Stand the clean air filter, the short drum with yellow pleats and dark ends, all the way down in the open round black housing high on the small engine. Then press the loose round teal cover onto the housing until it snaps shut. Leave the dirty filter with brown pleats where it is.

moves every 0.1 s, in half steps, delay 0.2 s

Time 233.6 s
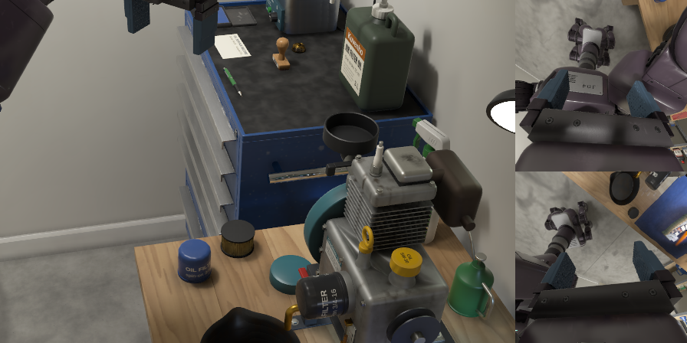C538 R478621478500600500587500452094e425617533 L389622522500600501587500451094e326597577

hold
R506512500e496498500
R514532502e496506504
R526558504e498516508
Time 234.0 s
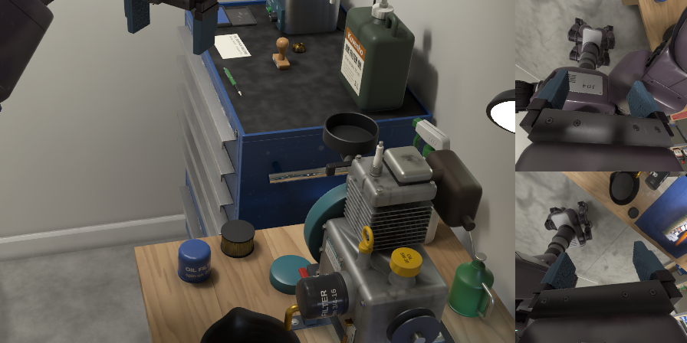C538 R478622478500600500587500452094e425617533 L389622522500600501587500451094e326597577

R538576506e510528508
R544592506e512534510
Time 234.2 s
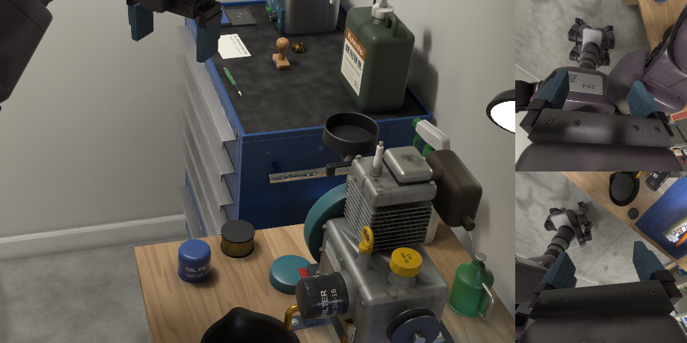C538 R480625478500600500587500452094e425618533 L389621522500600501587500451094e326598577

R548600506e516534508
R546602508e514536508
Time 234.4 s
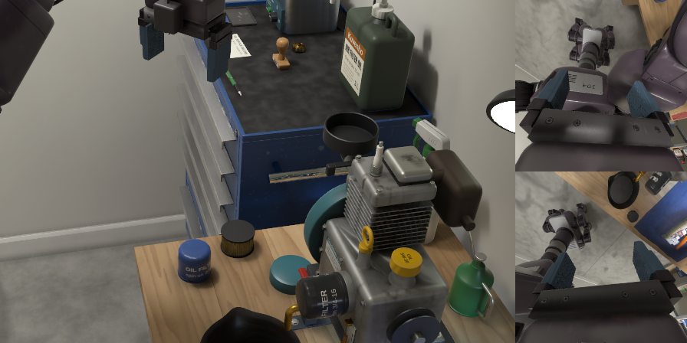C538 R484634479500600500588500452094e425620534 L389622522500600501587500451094e326597577

R544606508e514536508
R542604514e512528504
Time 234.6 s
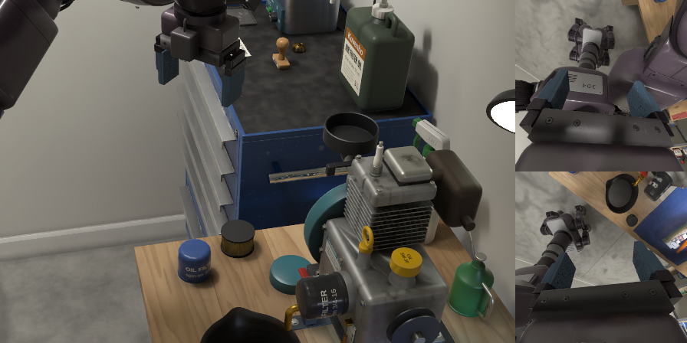C538 R489644480500600500588500452094e427623535 L389622522500600501587500451094e326597577

R540608518e512536506
R538604524e514552508
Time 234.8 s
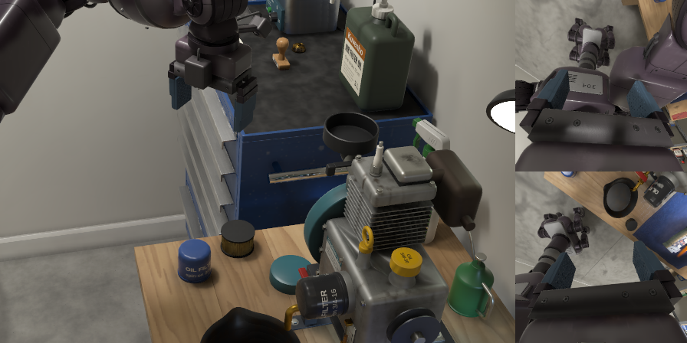C538 R494655481500600500588500452094e429627536 L389622522500600501587500451094e326597577

R534606528e512564510
R530606532e510566508
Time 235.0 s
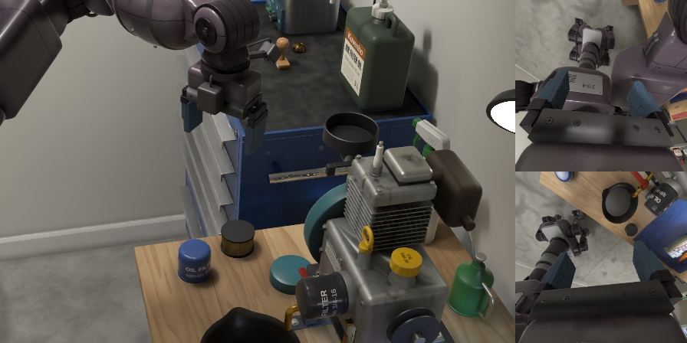C538 R498666483500600500588500452094e430630536 L389622522500600501587500451094e326597577

R526606536500502500500e502564510
R522604540e496564510
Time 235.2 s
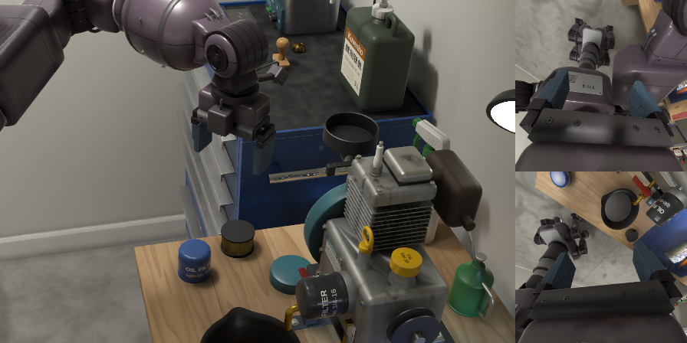C538 R501677486500600500588500452094e431637537 L389622522500600501587500451094e326597577

R520602544e492564508
R516602548e490562506
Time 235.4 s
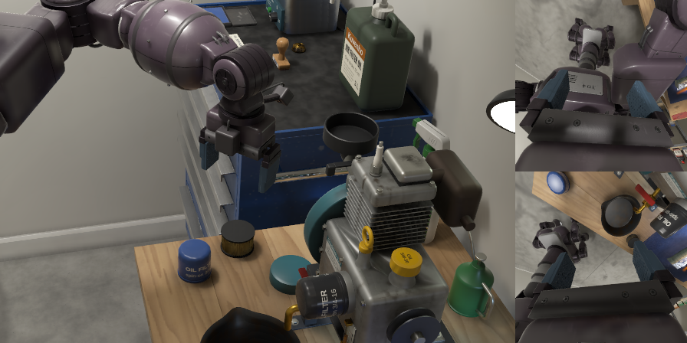C538 R504688490500600500587500451094e432644538 L389622522500600501587500451094e326597577

R512602552e486560506
R508600556e480556506
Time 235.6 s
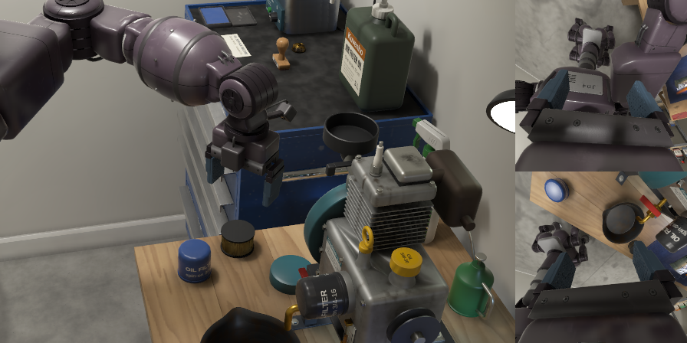C538 R506698494500600500587500451094e431650539 L389622522500600501587500451094e326597577

R504596562e478554504
R498594564e476550504
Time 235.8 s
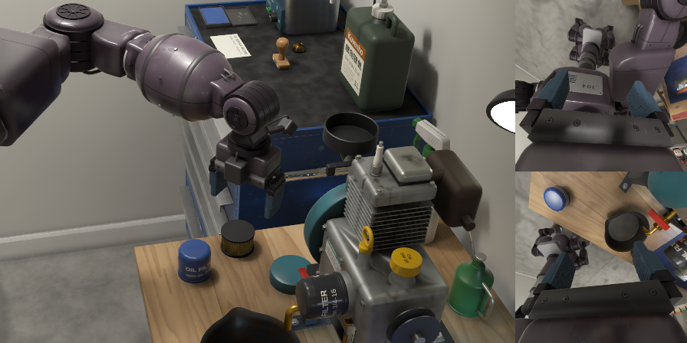C538 R507709500500600500587501451094e430656539 L389622522500600501587500451094e326597577

R496592566
R492590570e476538502
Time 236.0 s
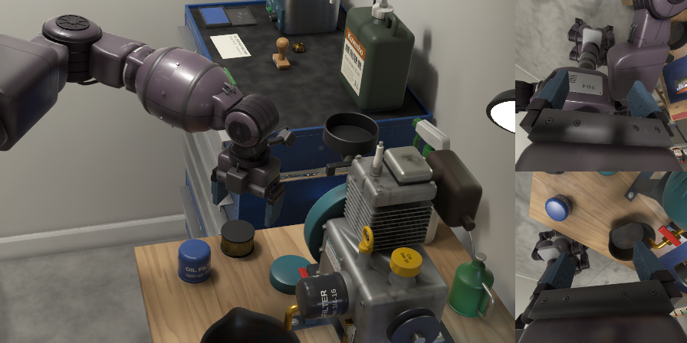C538 R507718506500600500587501451094e428662540 L389622522500600501587500451094e326597577

R490588574e480522502
R486584576500500498500e486504504
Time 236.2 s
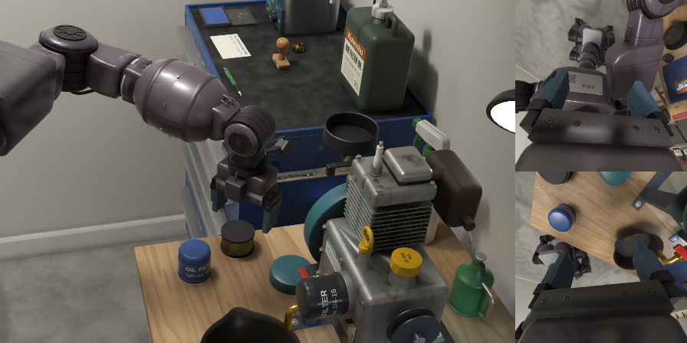C538 R507728513499600500587501451094e426667540 L389622522500600501587500451094e326597577

R482582576e492494504
R480578578e496498502
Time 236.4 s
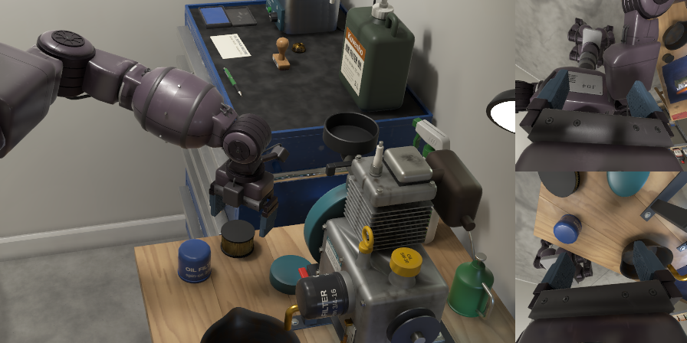C538 R505737521500600500587501451094e424670540 L389622522500600501587500451094e326597577

R482574576500500500500e500506498
R484564566e500518496
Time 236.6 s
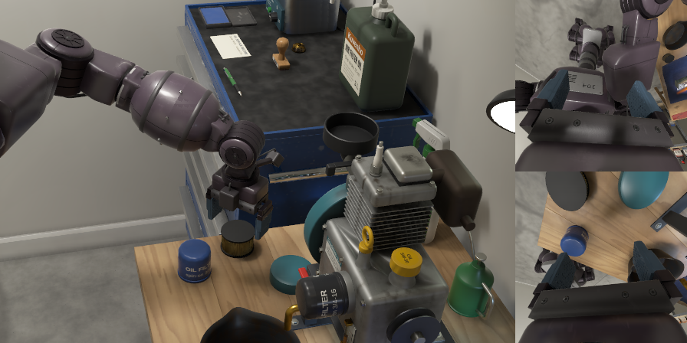C538 R503745529500600500587500451094e423669541 L389622522500600501587500451094e326598577

R486552552
R490536536
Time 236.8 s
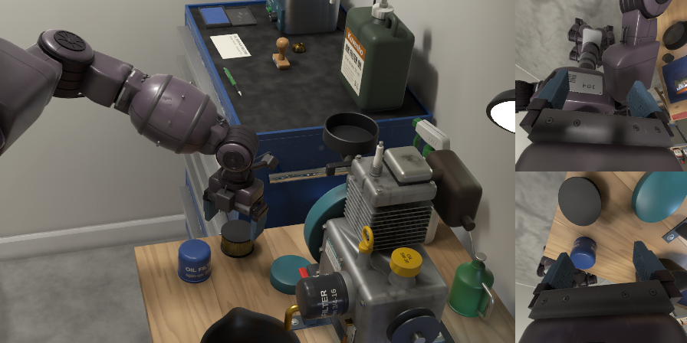C538 R502753536500600500587500451094e422670541 L389622522500600501587500451094e326597577

R494522522
R498510512
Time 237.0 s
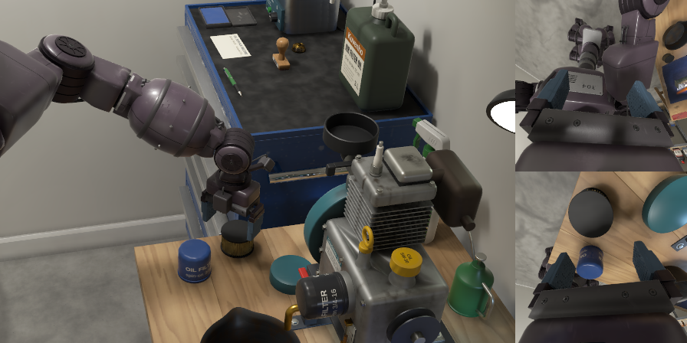C538 R500758541500600500587500451094e422672540 L389622522500600501587500451094e326597577

R498506506
hold
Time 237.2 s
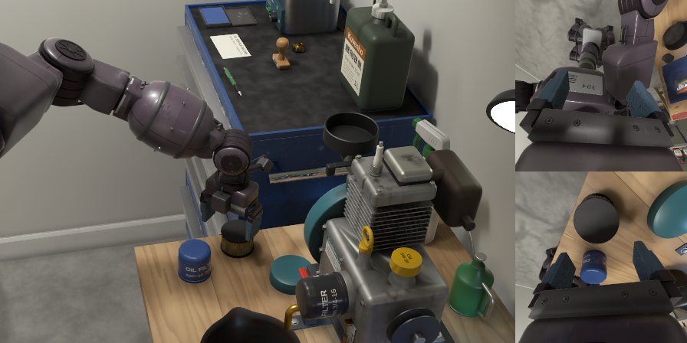C538 R500759543500600500587500451094e422674540 L389622522500600501587500451094e326597577

R500502502
hold
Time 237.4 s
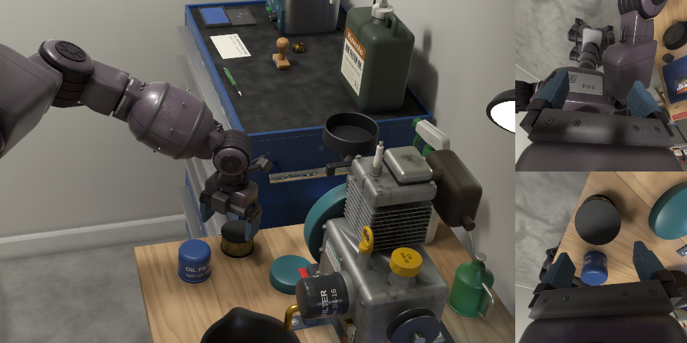C538 R500760544500600500587500451094e422674540 L389622522500600501587500451094e326597577

hold
hold
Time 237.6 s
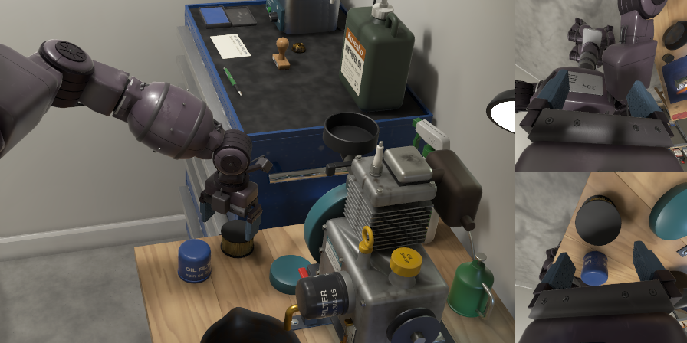C538 R500760544500600500587500451094e422675540 L389622522500600501587500451094e326597577

R510508512
R518520524e516528490
R524536532e520548484
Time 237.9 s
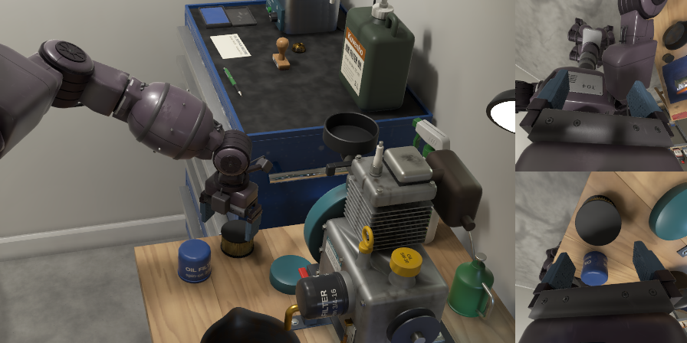C538 R500760544500600500587500451094e422675540 L389622522500600501587500451094e326597577

R522546530e524550480
R514544522
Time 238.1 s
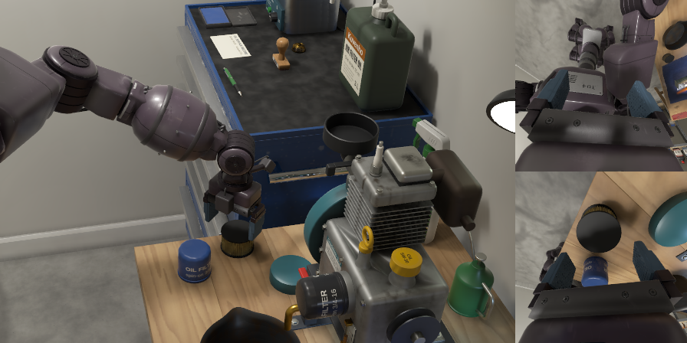C538 R502763547500600500587500451094e424677539 L389622522500600501587500451094e326597577

R506534510502500500474
R500522502
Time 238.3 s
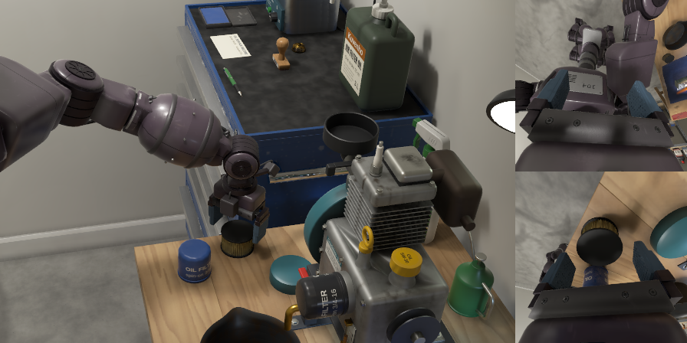C538 R504767550500600500587500451094e426682537 L389622522500600501587500451094e326598577

R502514500
hold
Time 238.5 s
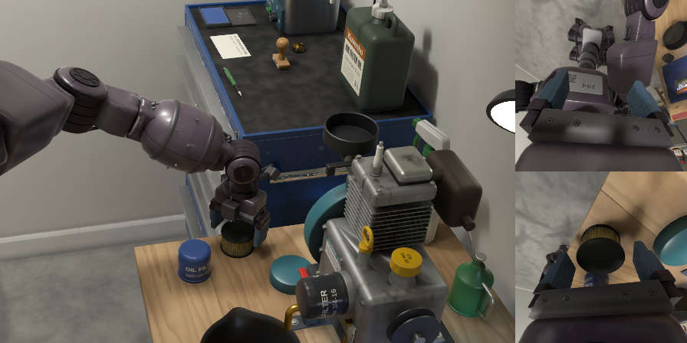C538 R504771550499600500587500451094e428685535 L389622522500600501587500451094e326597577

R500502500
hold
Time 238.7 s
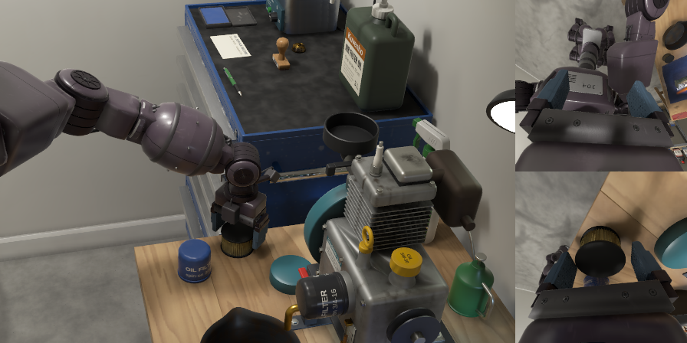C538 R504772551500600500587500451081e428686535 L389622522500600501587500451094e326597577

hold
hold
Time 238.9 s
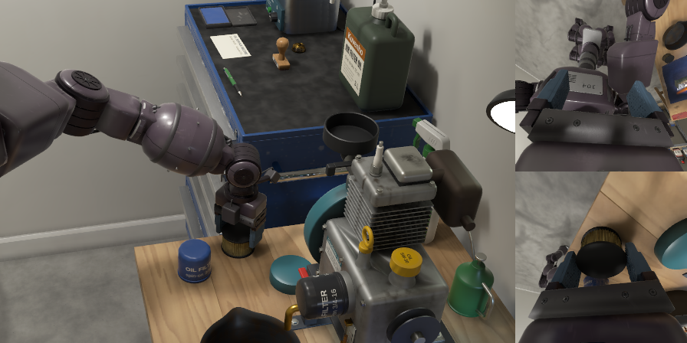C538 R504772550500600500587500451071e429686535 L389622522500600501587500451094e326597577

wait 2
R500480500
R500460500
R500432502500502500500
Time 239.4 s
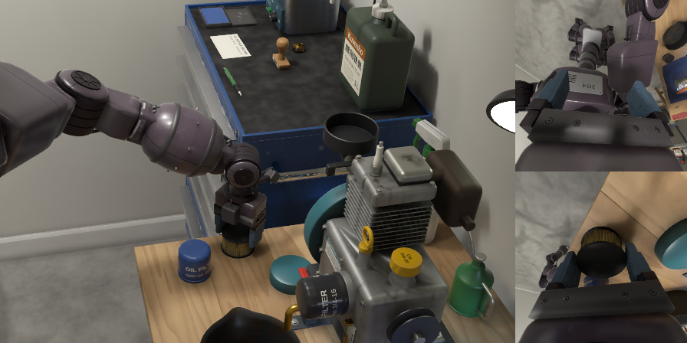C538 R504772550500600500587501451071e429686535 L389622522500600501587500451094e326597577

R500418500498504500500
R508398498500508500500
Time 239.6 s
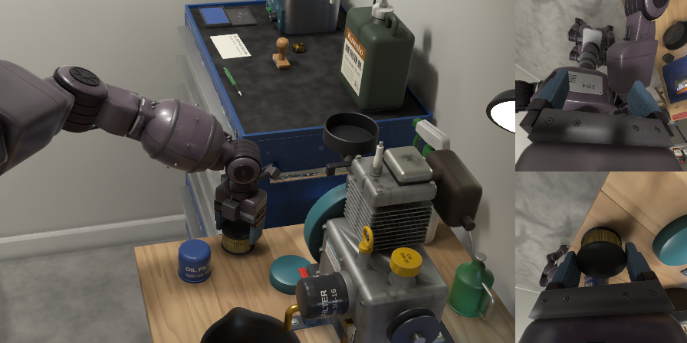C538 R504768551500600501587501451071e428684536 L389622522500600501587501451094e326597577

R514390496500512500500
R520386494500514500500
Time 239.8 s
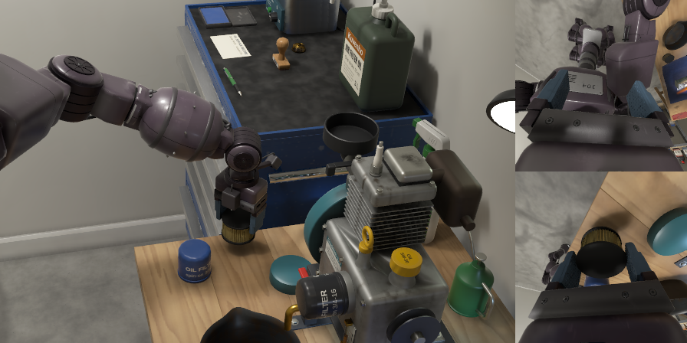C538 R504760551500600500587500450071e426679538 L389622522500600501587501451094e326597577

R520386494498514500500
R524386494500514500500
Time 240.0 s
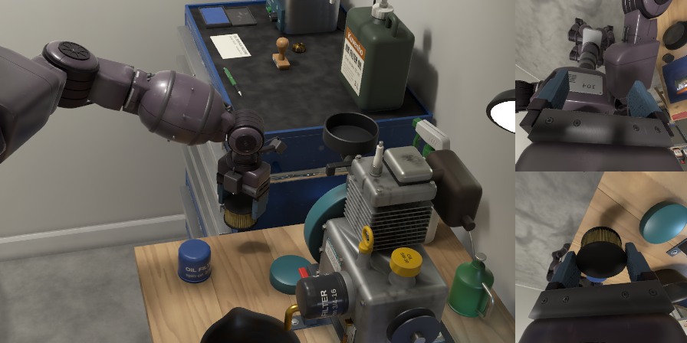C538 R506749550500600501584500446071e425673540 L389622522500600501587500451094e326597577

R524386494500514500500e510434502
R524386492500514500500e512434500
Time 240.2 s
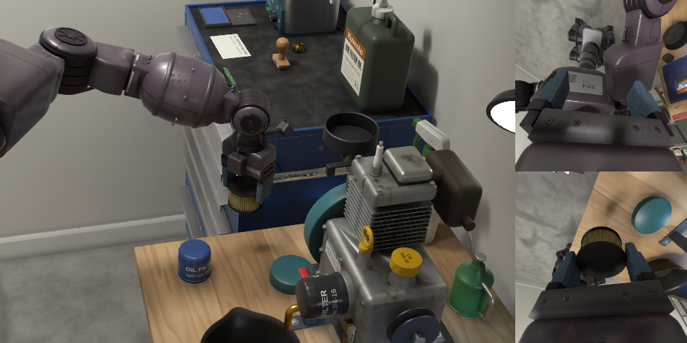C538 R508737549500600500582500442071e425667541 L389622522500600501587501451094e326597577

R524386494500514500500e512436496
R524388494500514500500
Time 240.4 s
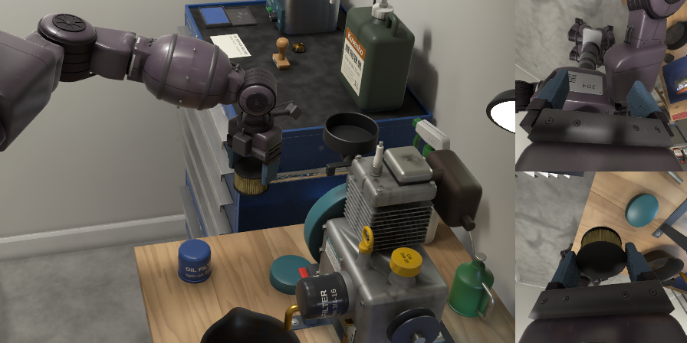C538 R510726549500600500579500438071e426660541 L389622522500600501587500451094e326597577

R524386494500514500500
R524388492500514500500
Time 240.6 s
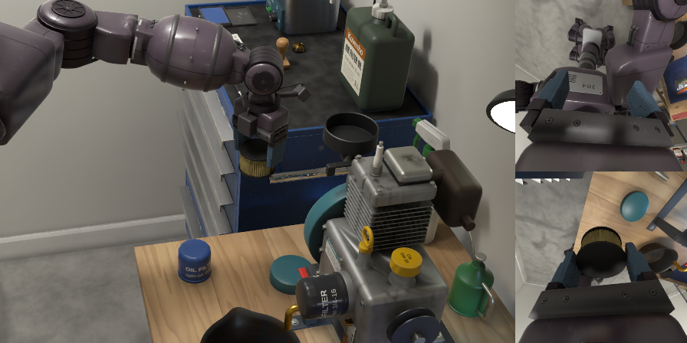C538 R512714548500600500576500434071e427654541 L389622522500600501587501451094e326597577

R526388494500514500500
R532388492500514500500
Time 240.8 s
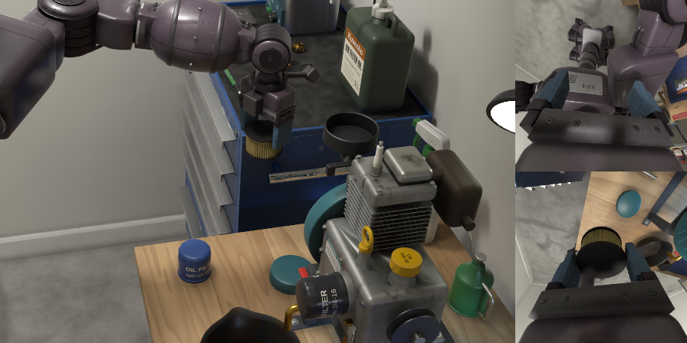C538 R515703547500600500572500431071e428648540 L389622522500600501587500451094e326597577

R536390490500514500500
R542398488500512500500
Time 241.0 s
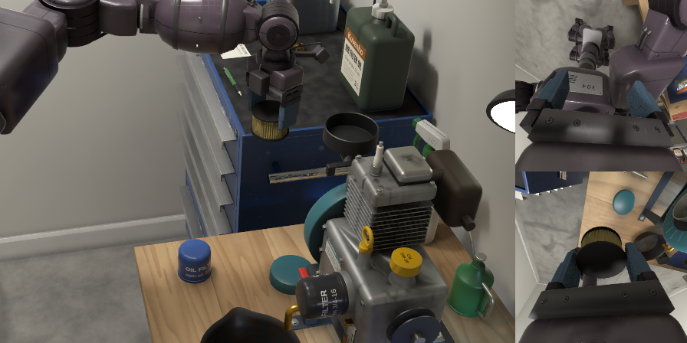C538 R517691546500600500569500427071e430642538 L389622522500600501587500451094e326597577

R546408486500512500500
R544426486500508500500
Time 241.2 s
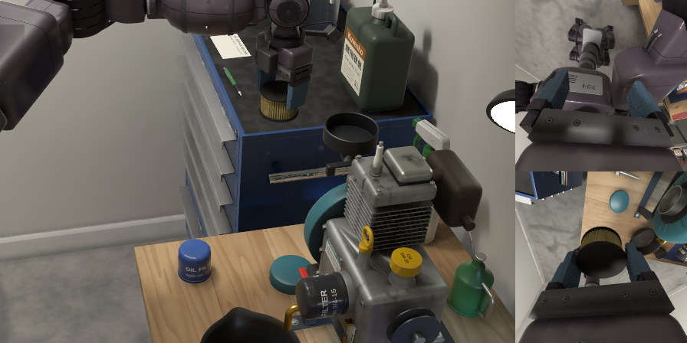C538 R521680545500600500565500424071e434637536 L389622522500600501587500451094e326597577

R538446488
R528468492
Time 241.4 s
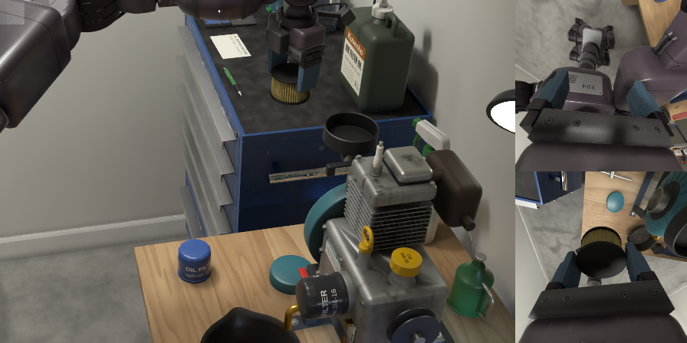C538 R525670544500600500562499421071e439633533 L389622522500600501587500451094e326597577

R520482494
R510492498
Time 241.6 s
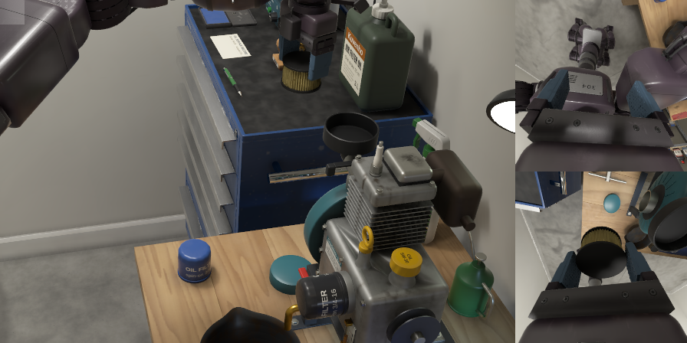C538 R529664542500600500560500420071e444630530 L389622522500600501587500451094e326597577

R504496500
hold
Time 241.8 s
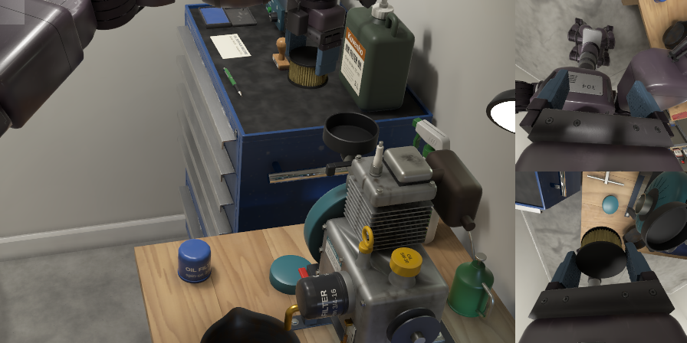C538 R531662542500600500561500420071e446629528 L389622522500600501587500451094e326597577

R500498500
hold
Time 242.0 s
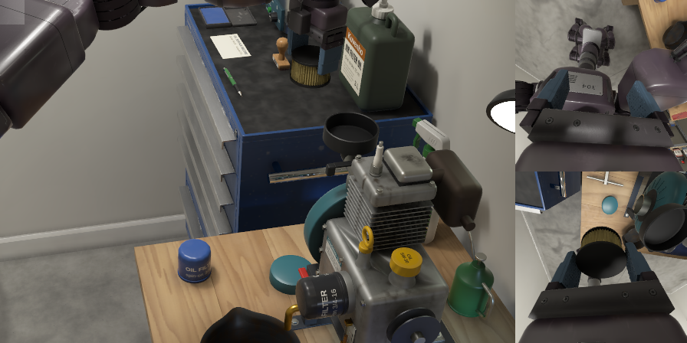C538 R532662541500600500561499420071e447629528 L389622522500600501587500451094e326597577

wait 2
R512500480
R524500458e520494486
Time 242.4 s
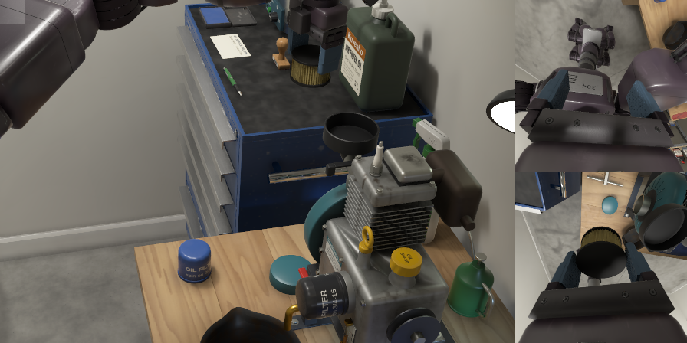C538 R532662541500600500561500420071e447629527 L389622522500600501587500451094e326597577

R538500436500502500500e532490476
R540500432
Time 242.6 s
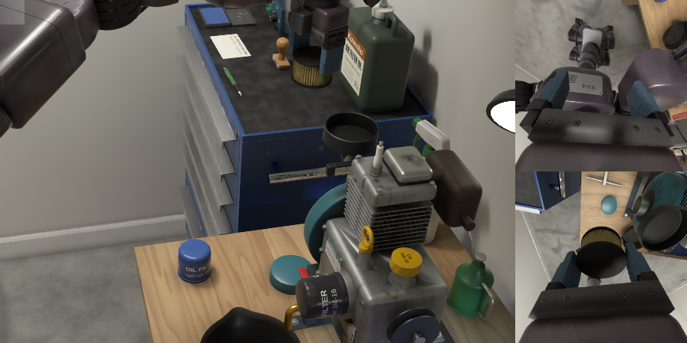C538 R533661539500600499560499420071e448629527 L389622523500600501587500451094e326597577

R542498428
R540504430
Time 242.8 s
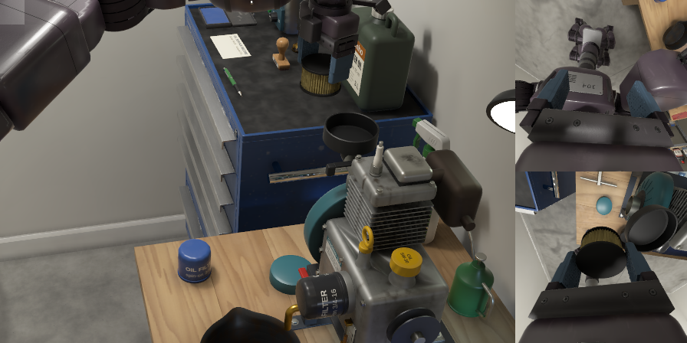C538 R537662533500600500560500420071e450628525 L389621522500600501587501451094e326598577

R540506436
R536512444
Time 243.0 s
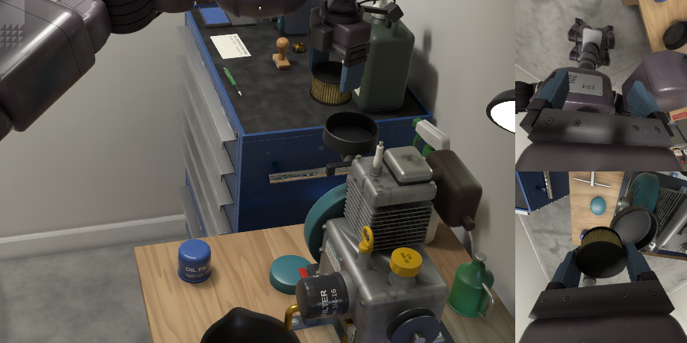C538 R541661525500600500560500420071e454628522 L389622522500600501587500451094e326597577

R526516456
R516522472
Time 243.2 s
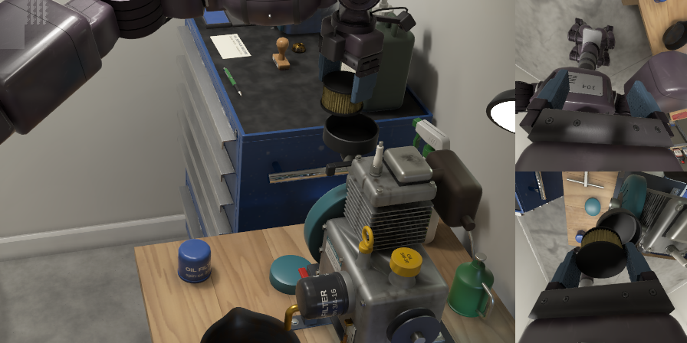C538 R545662519500600500560500420071e458628519 L389622522500600501587500451094e326597577

R508532486
R504540494
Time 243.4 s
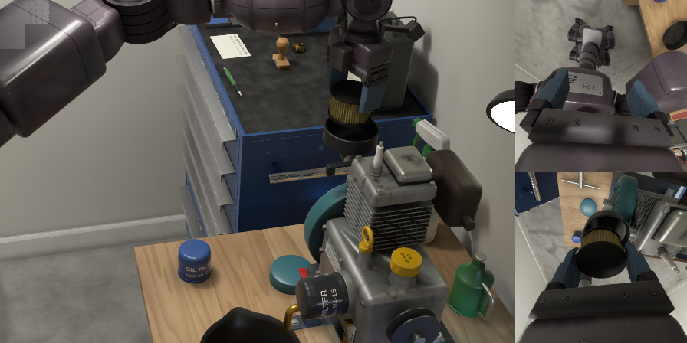C538 R548664515500600500560500420071e461629517 L389622522500600501587500451094e326597577

R502542498
R500538500
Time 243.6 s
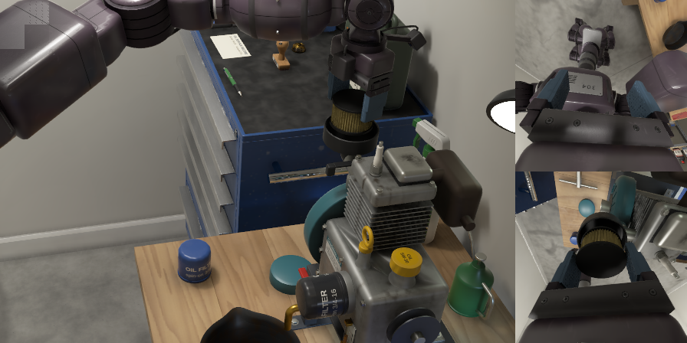C538 R548668514500600500560500420071e462630516 L389622522500600501587500451094e326597577

R498530500
R498520500
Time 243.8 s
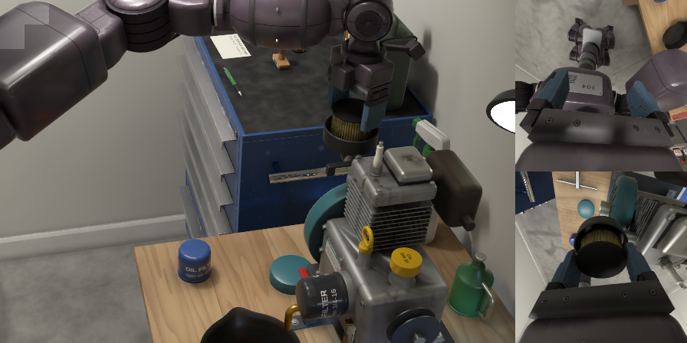C538 R549672513500600500560500420071e462633517 L389622522500600501587500451094e326597577

R500510500
hold
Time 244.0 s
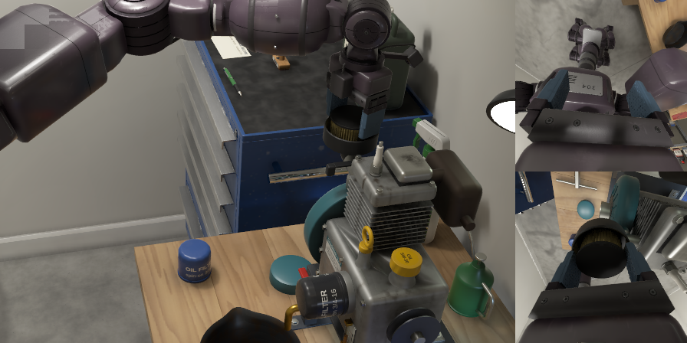C538 R549675513500600500560500420071e462634518 L389622522500600501587500451094e326597577

hold
hold
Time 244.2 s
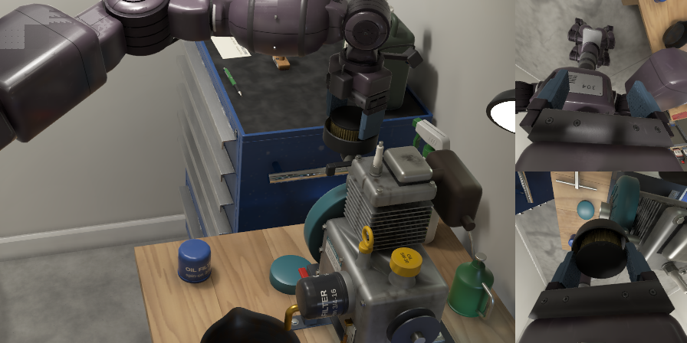C538 R549675513501600500560499420071e462635518 L389622522500600501587500451094e326597577

R500508500500500500513
hold
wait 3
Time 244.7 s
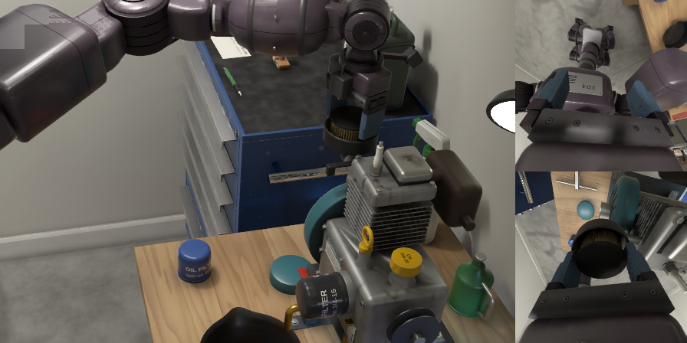C538 R549675513501600500560499420071e462635518 L389622522500600501587500451094e326597577

hold
R498486500500500500510
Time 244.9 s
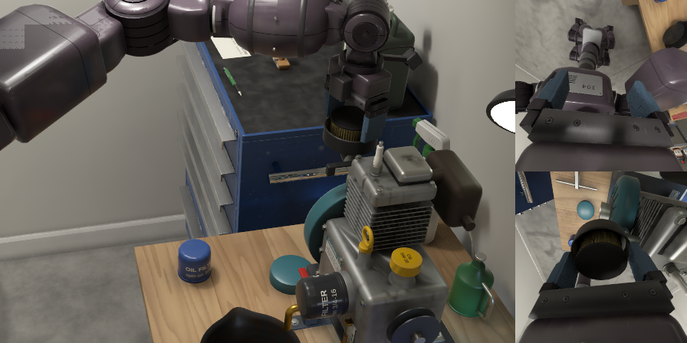C538 R549676513501600500560499420084e462635518 L389622522500600501587500451094e326597577

R496464498
R490448494
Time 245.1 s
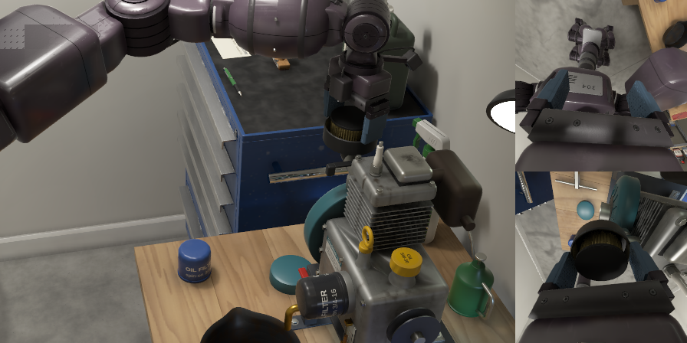C538 R549676513501600500560499420084e462635518 L389622522500600501587500451094e326597577

R480450486
R476464482
